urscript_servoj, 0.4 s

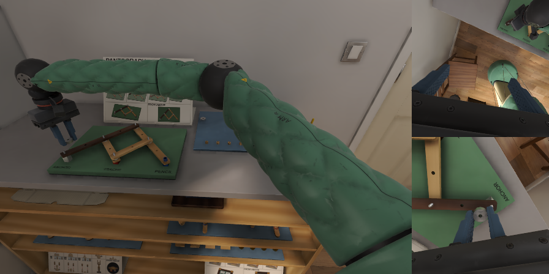R joints 98 -11 -91 70 -82 89 -154, 716 391 97, -1 0 -100, -81 58 1, 25. L joints 169 67 -134 101 122 -116 30, 548 543 485, 0 0 -100, 0 -100 0, 110. Torso joints 539. Base. Head -6 34. Camera 149 -1 466, 82 -10 -57, -11 -99 1
servoj([1.7061, -0.1907, -1.5949, 1.2153, -1.4295, 1.5613, -2.6875]) # right
rq_move(197) # right
servoj([2.9489, 1.1697, -2.3319, 1.7671, 2.1217, -2.0212, 0.5292]) # left
rq_move(0) # left
set_torso([0.539])
set_base([0.000, 0.000, 0.0000])
set_head([-0.1125, 0.5945])

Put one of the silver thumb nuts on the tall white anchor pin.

servoj([1.6987, -0.2379, -1.5948, 1.1808, -1.4420, 1.5527, -2.7579]) # right
rq_move(254) # right
servoj([2.9480, 1.1676, -2.3314, 1.7673, 2.1230, -2.0199, 0.5306]) # left
set_base([0.000, 0.000, 0.0004])
